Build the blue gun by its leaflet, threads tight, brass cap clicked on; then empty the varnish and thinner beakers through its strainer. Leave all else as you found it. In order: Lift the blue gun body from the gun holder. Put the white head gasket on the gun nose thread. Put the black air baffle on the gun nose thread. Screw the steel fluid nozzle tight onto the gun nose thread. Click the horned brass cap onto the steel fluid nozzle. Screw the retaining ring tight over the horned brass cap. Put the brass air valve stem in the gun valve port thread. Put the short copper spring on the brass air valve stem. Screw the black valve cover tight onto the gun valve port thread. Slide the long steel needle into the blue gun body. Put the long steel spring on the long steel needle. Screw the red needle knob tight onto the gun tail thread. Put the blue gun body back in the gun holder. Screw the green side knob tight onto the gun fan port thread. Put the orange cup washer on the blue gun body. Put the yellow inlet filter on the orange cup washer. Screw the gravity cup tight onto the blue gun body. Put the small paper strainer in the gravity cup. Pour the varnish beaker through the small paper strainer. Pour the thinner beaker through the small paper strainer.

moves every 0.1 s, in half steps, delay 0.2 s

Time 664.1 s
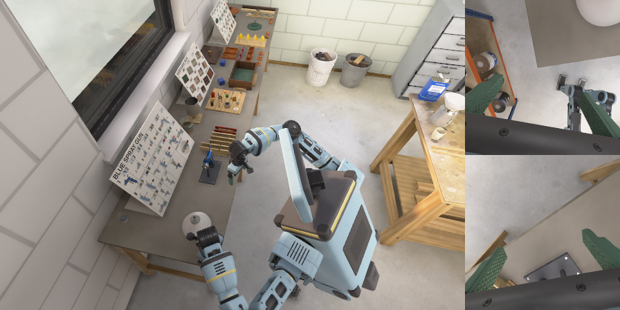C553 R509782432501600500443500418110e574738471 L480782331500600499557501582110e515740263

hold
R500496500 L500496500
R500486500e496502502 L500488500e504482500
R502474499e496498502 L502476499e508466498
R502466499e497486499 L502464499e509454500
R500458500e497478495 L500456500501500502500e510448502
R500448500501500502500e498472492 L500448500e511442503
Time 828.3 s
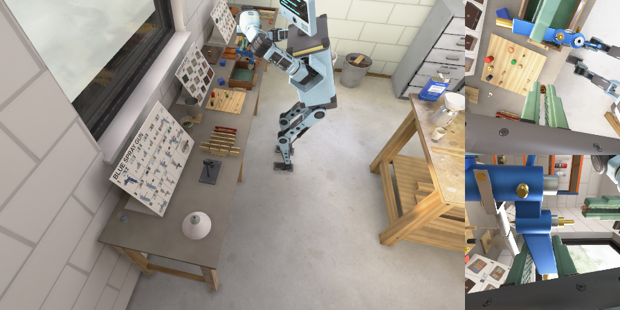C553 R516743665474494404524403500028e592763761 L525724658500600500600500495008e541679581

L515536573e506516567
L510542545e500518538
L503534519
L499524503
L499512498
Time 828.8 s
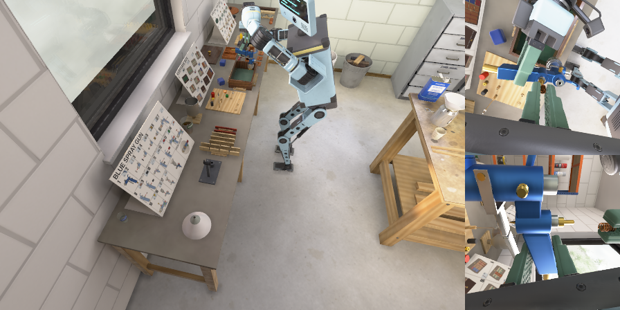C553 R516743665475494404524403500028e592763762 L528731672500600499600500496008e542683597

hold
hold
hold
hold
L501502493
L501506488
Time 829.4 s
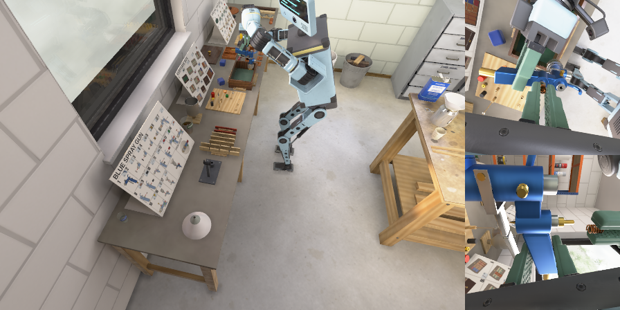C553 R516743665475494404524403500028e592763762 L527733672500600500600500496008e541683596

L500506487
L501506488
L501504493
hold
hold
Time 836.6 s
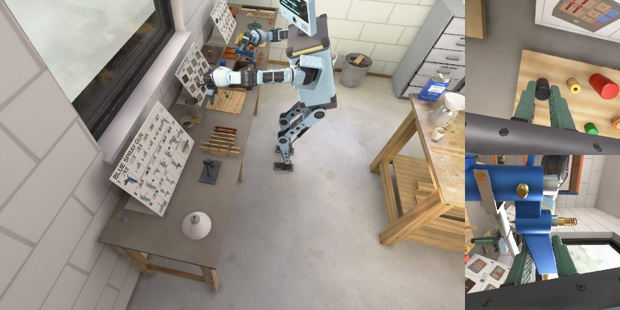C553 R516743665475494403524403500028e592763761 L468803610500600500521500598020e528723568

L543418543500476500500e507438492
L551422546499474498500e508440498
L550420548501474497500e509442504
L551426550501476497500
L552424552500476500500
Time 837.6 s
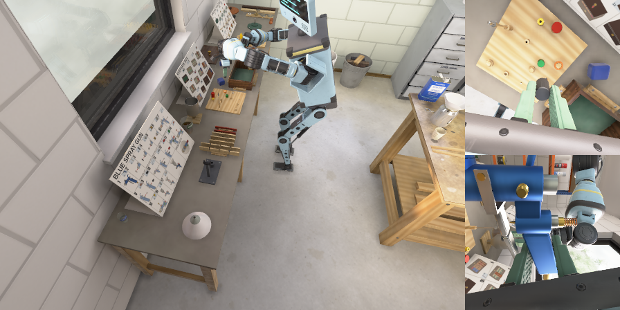C553 R516743665475494404524403500028e592763761 L493763635499600500476500597020e533693570

L555426553500474500500e523454531
L556428552500474500500e524456533
L555426555502476499500e526456536
L555430555501476497500
L555432555499476498500
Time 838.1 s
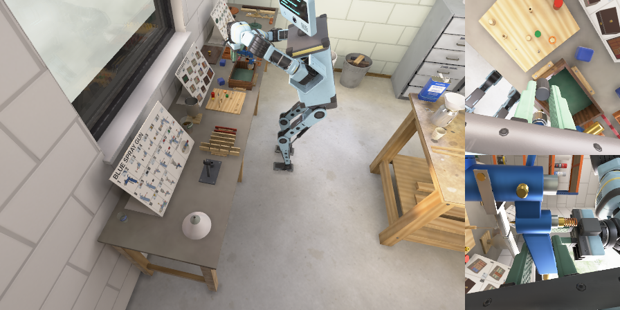C553 R516743665475494404524403500028e592763761 L507743649500600500454500589020e540681579

L555434555500476500500
L555440553500478500500e523480540
L546458546500480500500e516490535
L536480535500484500500
L522500520
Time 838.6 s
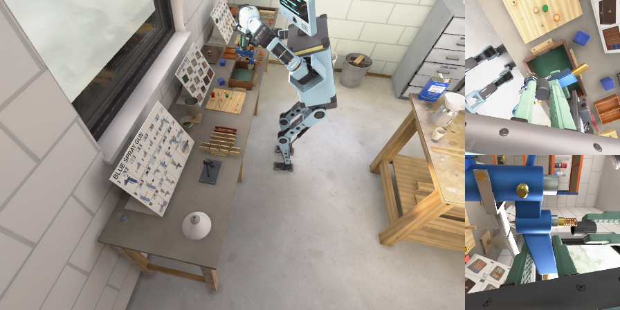C553 R516743665475494404524403500028e592763761 L522727663500600499436501577020e546674590

L508514507500498500500
L501512502
L500504500
hold
hold
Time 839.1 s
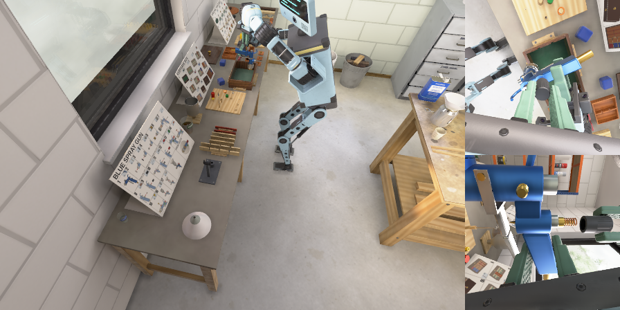C553 R516743665475494404524403500028e592763761 L525729666500600499433501574020e547674593

L500500500
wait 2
L505504506
L512510510
L514512513502500499500
L513512511
L508516507
L504522503
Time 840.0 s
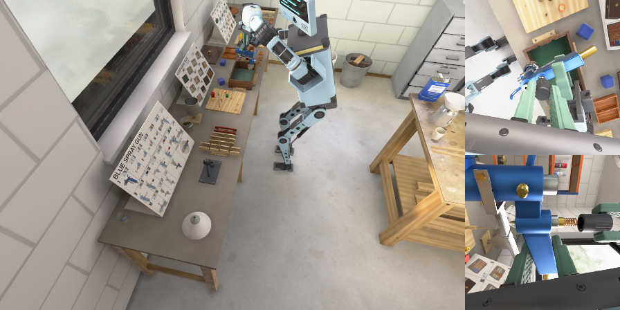C553 R516743665475494404524403500028e592763761 L527730668501600500433501574020e547674594

L500524500
L497520499
L500512500
hold
hold
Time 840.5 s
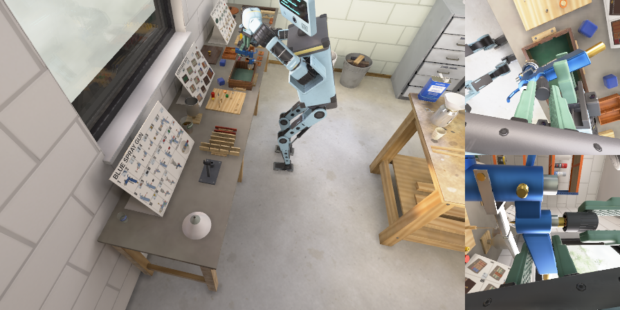C553 R516743665475494404524403500028e592763761 L527736669501600500433501574020e545676594

hold
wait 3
L500502500
hold
L499504498
L501504497
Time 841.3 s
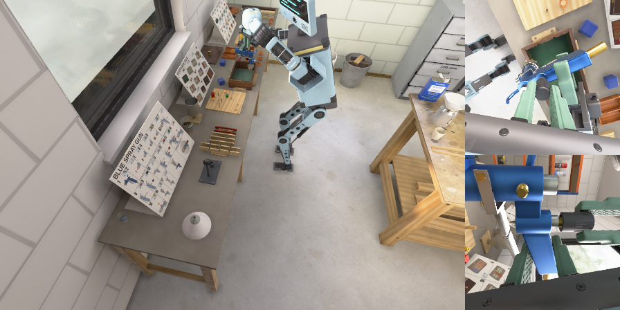C553 R516743665475494404524403500028e592763761 L527736669501600500433500574020e545676594

L502506499
L500508500
hold
L500506500
hold
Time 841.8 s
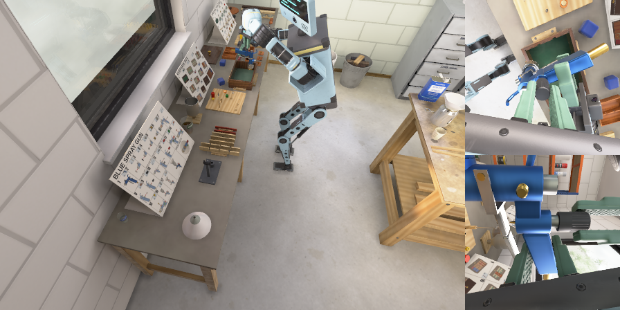C553 R516744665474494404525403500028e592763761 L527737669501600500433500574020e545677593

hold
L500504500498544501500e496506502
L500504500499588503500
L502506499500606500500
L501506497500608500500e479528495
L499506498498610501500
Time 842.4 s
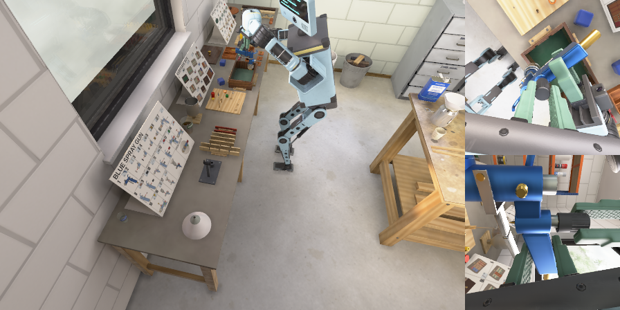C553 R516743665475494403525403500029e592763761 L527737669500600500469500595020e542680593

L502506499498610501500e486524498
L502506499498608501500
L502506499498608501500e487524498
L501506497497610499500
L501506497497610499500e488526502
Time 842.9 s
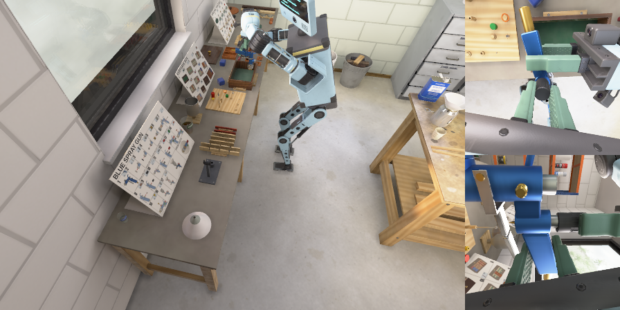C553 R516743665474494404525403500029e592763761 L527737669500600501564499577020e538686592

L501506497500608500500
L501506497500608500500e491518500
L499506498498610501500
L500506500498610501500
L502506499500608500500e491522505
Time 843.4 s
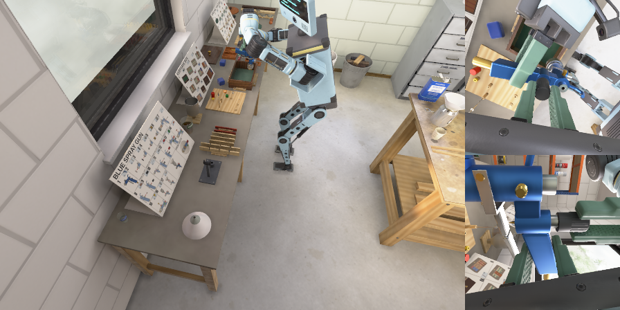C553 R516743665474494404525403500029e592763761 L527737669501600501599499486020e536692592

L502506499500608500500
L501504497501608502500e494516501
L499504498500608500500
L499504498500610500500e495516503
L500502500500610500500
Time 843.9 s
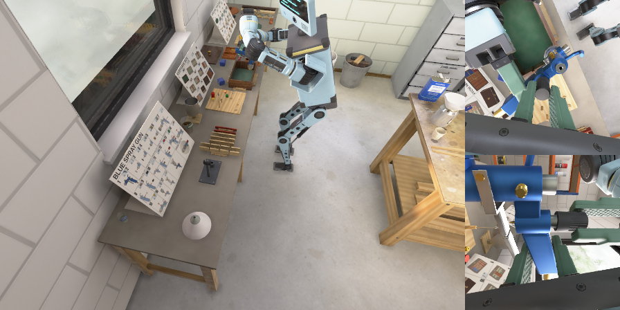C553 R516743665474494404524403500029e592763762 L527737669501600501541501409019e534697593

L502504499500608500500
L501504497500608500500e496510502
L499504498500608500500e502490499
L501502497500608500500
L501504497498608501500e498506505
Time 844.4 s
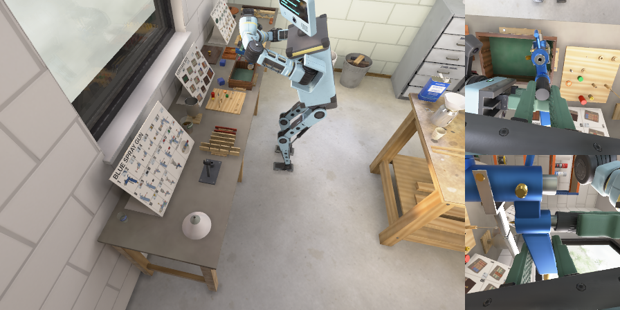C553 R516743665474494404524403500029e592763761 L527737669501600501444501417019e533699594

L499506498498602501500
L499502498500564500500
L499502498500524500500
hold
hold
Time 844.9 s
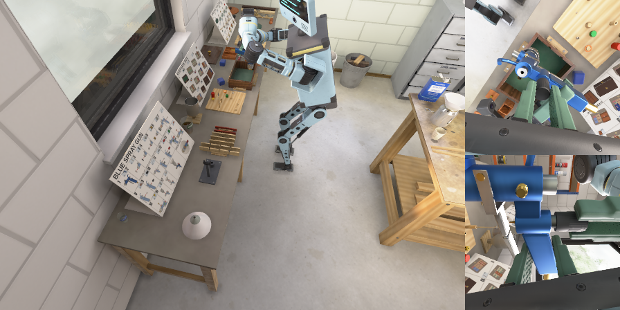C553 R515743665474494404524403499029e592762762 L528737669501600500402501481019e533701594

L499502498500500500510
hold
hold
hold
R500500500 L500500500498492501500
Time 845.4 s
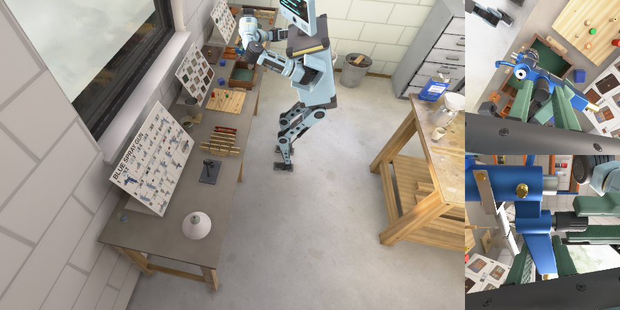C553 R516743665475494404524403500029e592763761 L527738669501600500402501481029e533701594

L501500502498456501500e504490498
L501500502500418500500
L500498500500402500500e503486496
L500498500500398500500
L500500500500398500500e506482495
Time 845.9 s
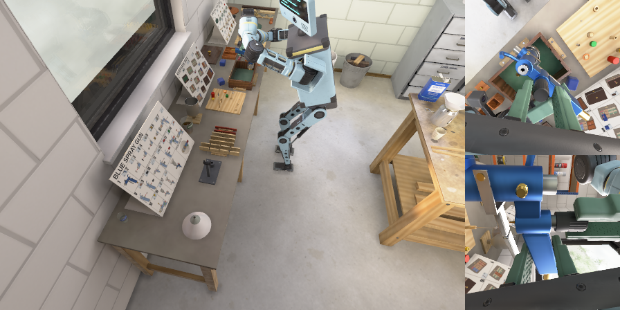C553 R516743665475494404524403500029e592763761 L527738669501600500418501443029e533699594

L502502499500398500500
L500498500500398500500
L500496500500396500500e506482495
L500500500500398500500
L502500499500398500500e507480496
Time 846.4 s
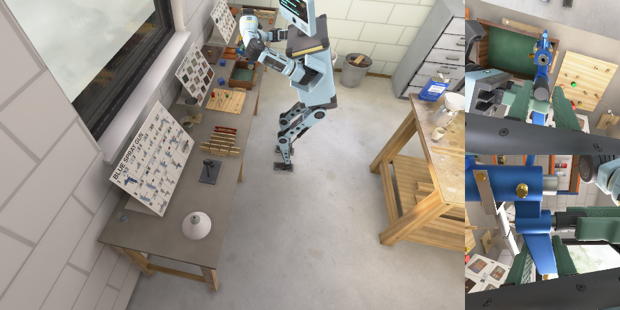C553 R516743665475494404524403500029e592763762 L527738669501600500499500400029e535695593

L500500500500398500500
L500498500500398500500e509478500
L500498500500398500500
L500500500500398500500
L500500500500398500500e511478499
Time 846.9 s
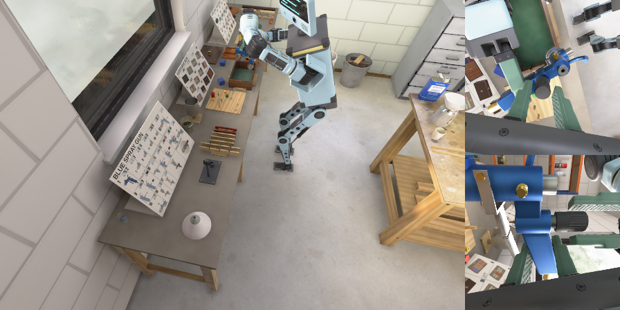C553 R516743665475494404524403500029e592763761 L527738669500600501582500443029e537690592

L500498500499398498500
L500498500500398500500e513476500
L500502500500396500500
L503500501502396499500e515474499
L503498501502398499500
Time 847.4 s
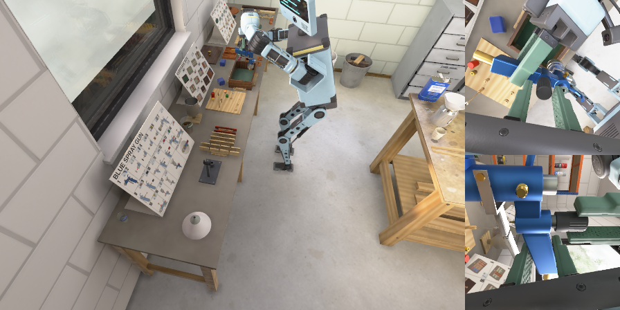C553 R516743665475494404524403500029e592763761 L527738669500600500590500544029e540684592

L500498500500400500500
L500500500500398500500e519474506
L500500500500398500500
L500498500500398500500
L500498500502398499500e522474507
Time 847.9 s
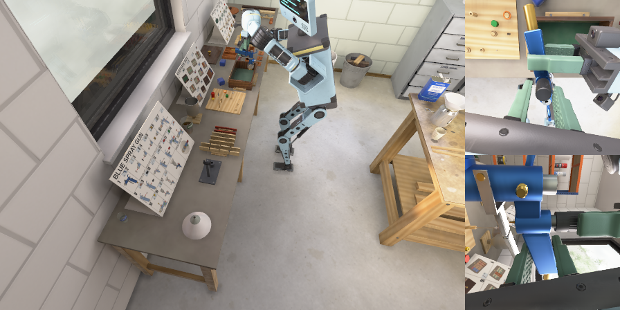C553 R516743665475494404524403500029e592763761 L527738669500600500515500599029e544677593

L500498500502398499500e516480505
L502498499500398500500
L502500499499398498500e498502501
L500500500500398500500
L498500501502398499500
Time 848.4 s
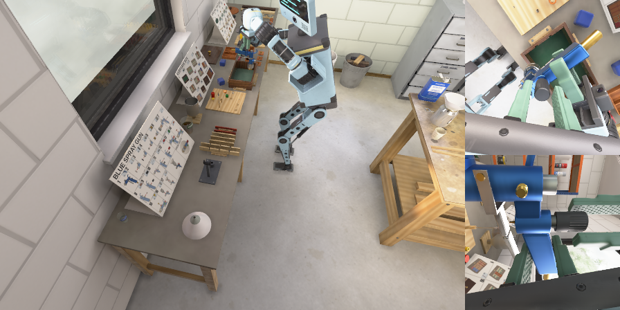C553 R516743665474494404524403500029e592763761 L527738669500600500435500576029e548673595

L501498502502396499500
L503500501500404500500e524478512
L502500499500440500500
hold
hold
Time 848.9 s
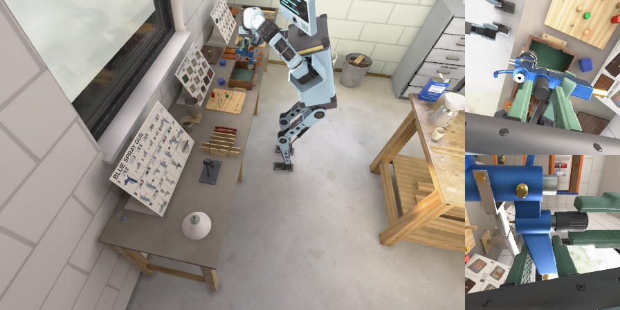C553 R516743665475494404524403500029e592763761 L528738669500600500400500492029e552669596

hold
L500498500500500500470
hold
hold
hold
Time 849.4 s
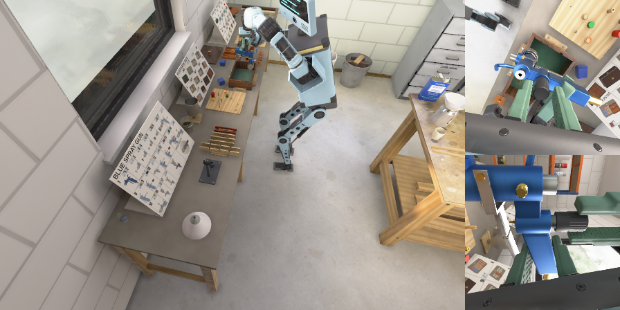C553 R515743665474494404524403500029e592763761 L528738669501600500400501491020e552669596

L500500500500508500500
L500500500500544500500
L500502500498582501500e481518494
L499502498498598501500e471530488
L499502498500602500500
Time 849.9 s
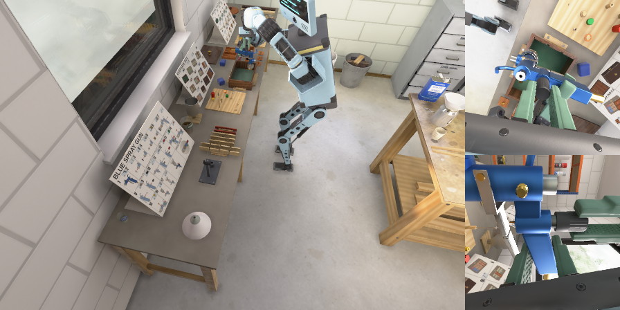C553 R516743665474494404524403500029e592763761 L528738669501600500401501514019e550671595

L499502498500602500500
L499500498500602500500
L500502500500602500500
L500502500500602500500e484524495
L500502500500602500500
